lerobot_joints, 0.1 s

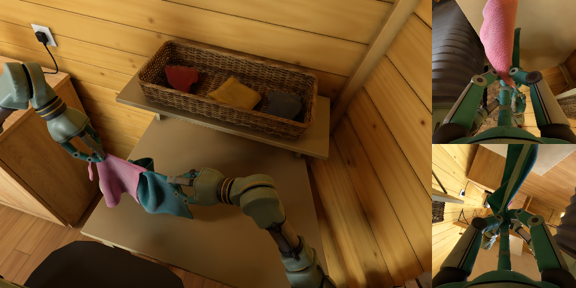R joints 43 35 -33 128 108 -81 -76, 417 -15 280, 13 87 -47, -98 17 6, 3, tips 0 -2 147, 11 8 148, -10 8 147. L joints 62 50 -35 115 152 -130 -55, 416 207 291, -5 -47 -88, 96 21 -16, 1, tips 0 10 148, -1 -6 146, -9 -3 149. Torso joints 348. Base. Camera 118 -174 874, 60 13 -79, 29 -95 7
{"right_j1.pos": 43.1, "right_j2.pos": 35.3, "right_j3.pos": -33.4, "right_j4.pos": 128.0, "right_j5.pos": 107.9, "right_j6.pos": -81.3, "right_j7.pos": -75.8, "right_grip.pos": 2, "right_thumb_x.pos": 0.0, "right_thumb_y.pos": -2.3, "right_thumb_z.pos": 146.8, "right_index_x.pos": 11.2, "right_index_y.pos": 8.2, "right_index_z.pos": 147.6, "right_middle_x.pos": -10.1, "right_middle_y.pos": 7.5, "right_middle_z.pos": 147.1, "left_j1.pos": 61.9, "left_j2.pos": 49.9, "left_j3.pos": -34.7, "left_j4.pos": 115.4, "left_j5.pos": 151.7, "left_j6.pos": -130.3, "left_j7.pos": -54.8, "left_grip.pos": 1, "left_thumb_x.pos": 0.0, "left_thumb_y.pos": 9.7, "left_thumb_z.pos": 147.7, "left_index_x.pos": -0.7, "left_index_y.pos": -6.0, "left_index_z.pos": 146.1, "left_middle_x.pos": -9.3, "left_middle_y.pos": -2.7, "left_middle_z.pos": 148.5, "t1.pos": 347.7, "forward.pos": 0.0, "left.pos": 0.0, "turn_left.pos": 0.0}

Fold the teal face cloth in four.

{"right_j1.pos": 43.1, "right_j2.pos": 35.7, "right_j3.pos": -33.2, "right_j4.pos": 128.0, "right_j5.pos": 108.2, "right_j6.pos": -81.3, "right_j7.pos": -75.9, "right_grip.pos": 35, "right_thumb_x.pos": 0.0, "right_thumb_y.pos": 31.7, "right_thumb_z.pos": 117.8, "right_index_x.pos": -29.4, "right_index_y.pos": -17.6, "right_index_z.pos": 105.2, "right_middle_x.pos": 29.4, "right_middle_y.pos": -17.1, "right_middle_z.pos": 106.1, "left_j1.pos": 61.9, "left_j2.pos": 50.2, "left_j3.pos": -34.7, "left_j4.pos": 115.4, "left_j5.pos": 151.7, "left_j6.pos": -130.5, "left_j7.pos": -54.8, "left_grip.pos": 40, "left_thumb_x.pos": 0.0, "left_thumb_y.pos": -27.2, "left_thumb_z.pos": 119.2, "left_index_x.pos": -35.1, "left_index_y.pos": 20.6, "left_index_z.pos": 102.8, "left_middle_x.pos": 35.1, "left_middle_y.pos": 20.1, "left_middle_z.pos": 101.5, "t1.pos": 347.7, "forward.pos": 0.2, "left.pos": 0.0, "turn_left.pos": 0.0}
